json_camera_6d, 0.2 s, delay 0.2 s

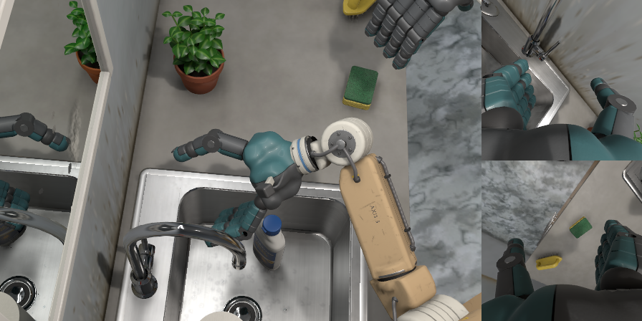R 347 -260 1285, -2 45 89, -85 46 -25, 156, tips 0 -96 181, 43 93 184, 14 93 184, -14 93 184, -43 93 184. L -60 51 1199, -86 31 40, -43 -86 -26, 124, tips 0 75 181, 43 -75 184, 14 -75 184, -14 -75 184, -43 -75 184. Camera 1249, 2 -45 -89
{"right": {"position": [0.347, -0.260, 1.285], "rotation": [0.523, 0.767, -0.373, -0.852, 0.460, -0.249], "gripper": 0.156, "thumb": [0.000, -0.096, 0.181], "index": [0.043, 0.093, 0.184], "middle": [0.014, 0.093, 0.184], "ring": [-0.014, 0.093, 0.184], "little": [-0.043, 0.093, 0.184]}, "left": {"position": [-0.060, 0.051, 1.199], "rotation": [-0.265, 0.399, -0.878, -0.428, -0.864, -0.264], "gripper": 0.124, "thumb": [0.000, 0.075, 0.181], "index": [0.043, -0.075, 0.184], "middle": [0.014, -0.075, 0.184], "ring": [-0.014, -0.075, 0.184], "little": [-0.043, -0.075, 0.184]}}

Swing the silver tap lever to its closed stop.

{"right": {"position": [0.346, -0.260, 1.285], "rotation": [0.523, 0.767, -0.372, -0.852, 0.460, -0.249], "gripper": 0.156, "thumb": [0.000, -0.096, 0.181], "index": [0.043, 0.093, 0.184], "middle": [0.014, 0.093, 0.184], "ring": [-0.014, 0.093, 0.184], "little": [-0.043, 0.093, 0.184]}, "left": {"position": [-0.036, 0.044, 1.196], "rotation": [-0.262, 0.398, -0.879, -0.432, -0.863, -0.262], "gripper": 0.156, "thumb": [0.000, 0.093, 0.182], "index": [0.043, -0.093, 0.184], "middle": [0.014, -0.093, 0.184], "ring": [-0.014, -0.093, 0.184], "little": [-0.043, -0.093, 0.184]}}
